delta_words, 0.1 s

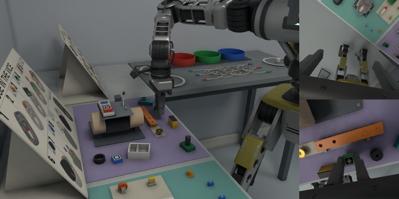R 32 416 855, 0 100 0, -27 0 96, 23. L 285 63 440, 0 100 0, -67 0 74, 110. Base. Camera 454, 0 41 91, 100 1 0

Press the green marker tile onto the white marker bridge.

R left 17 up 35 near 13 cw 9 close 23 L right 0 B500500500
